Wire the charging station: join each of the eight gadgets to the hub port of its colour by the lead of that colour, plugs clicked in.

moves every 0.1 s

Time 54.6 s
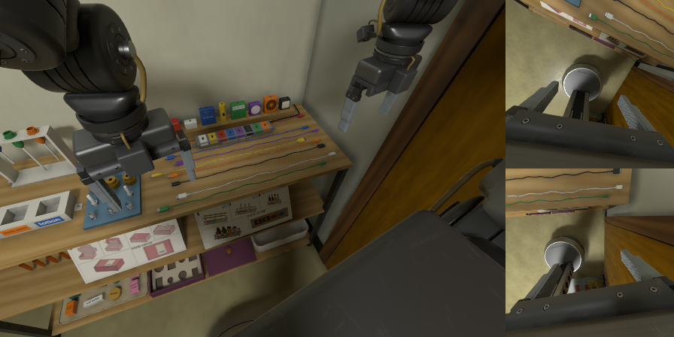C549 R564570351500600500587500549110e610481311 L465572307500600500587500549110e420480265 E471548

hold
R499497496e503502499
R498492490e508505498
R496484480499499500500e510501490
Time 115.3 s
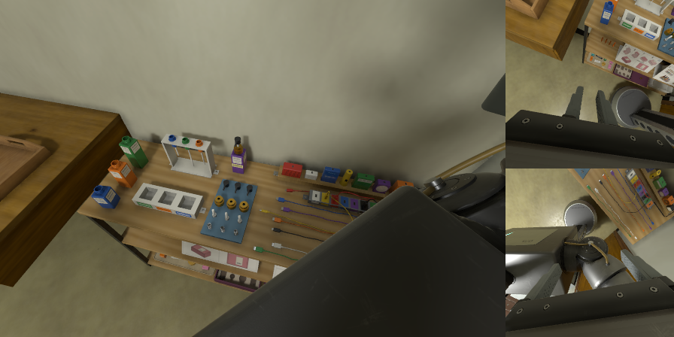C552 R545517290501599485568510572110e610471282 L337614238501587550600500498025e368548150 E464552

E441508
hold
hold
hold
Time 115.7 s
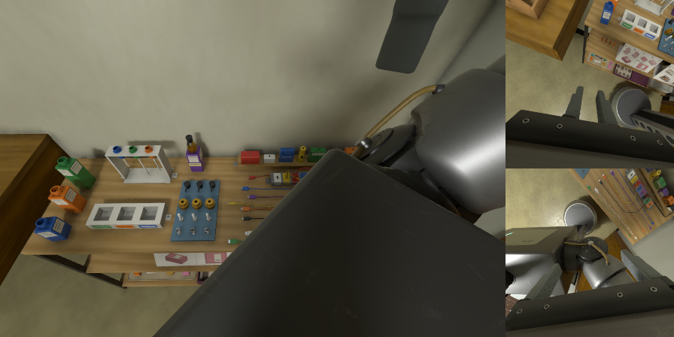C553 R533516297504599486553510584110e598471302 L340613205491587549598500518025e387548125 E452553

hold
hold
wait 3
R500500502500498501500
R499501504499496502500
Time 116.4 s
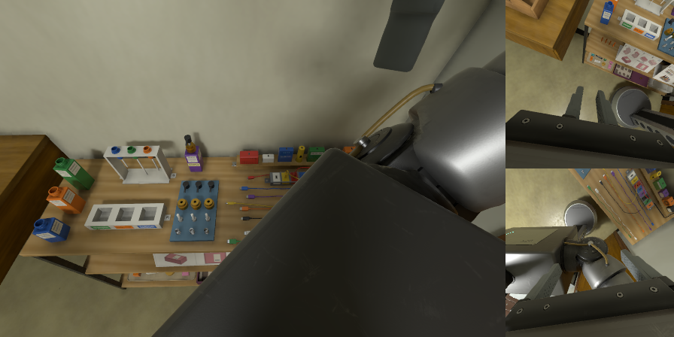C553 R533516298503599486551511585110e598471303 L340613204491587549598500519025e387548125 E452553

R497501507499494503500
R496502510498492503500
R496502512498489504500
R495503514498487506500e503504506
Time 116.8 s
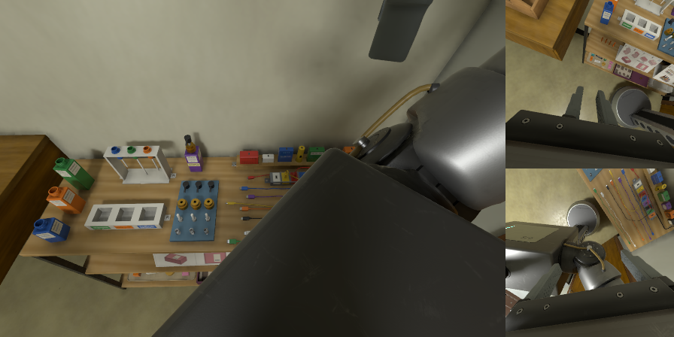C553 R531517302500599483539515591110e598472306 L340613204491587549598500519025e387548124 E452553

R494503516498485508500e505506507
R493504518498483509500e505506510
R492505521499481510500e504506513
R491507524499479511500e504507515
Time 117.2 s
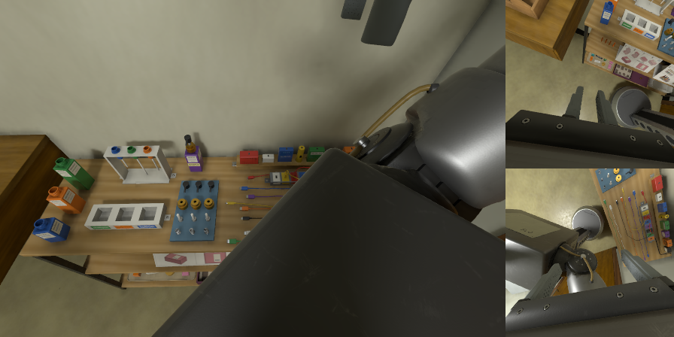C553 R528519309492598480513521597110e600474310 L340613204491587549598500519025e387548125 E452553

R490508526499478512500e505509516
R489510527500476513500e505510517
R489511528501475515500e505512517
R489513530501474516500e506513518
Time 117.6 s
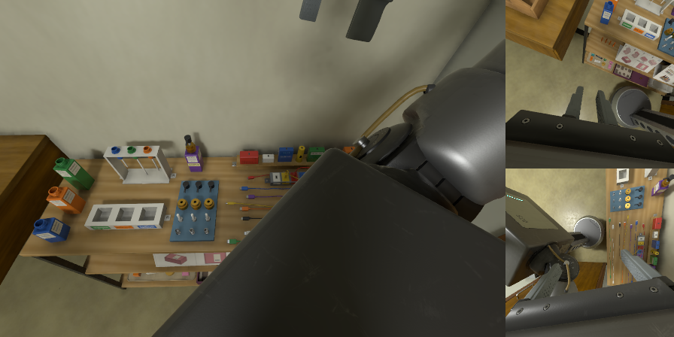C553 R524523320482595475476521595110e602478317 L340613204491587549598500519025e388548125 E452553

R489515532502473517500e506514519
R488517534504473518500e506515520
R487520535506473520500e506518520
R486522535507473521500e506519520
